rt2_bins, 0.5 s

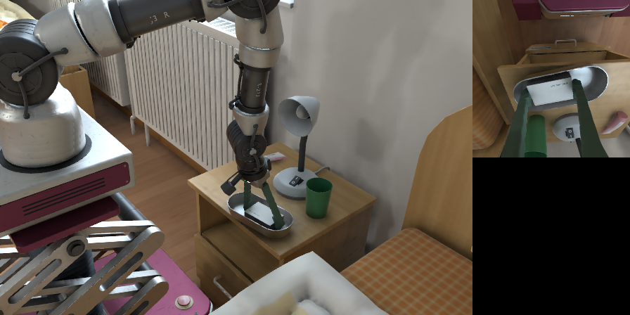R 473 -137 471, 26 4 -96, -16 99 0, 87. Camera -160 -834 1232, 52 67 -53, 79 -62 0

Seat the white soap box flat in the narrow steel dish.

0 128 128 124 128 128 128 38
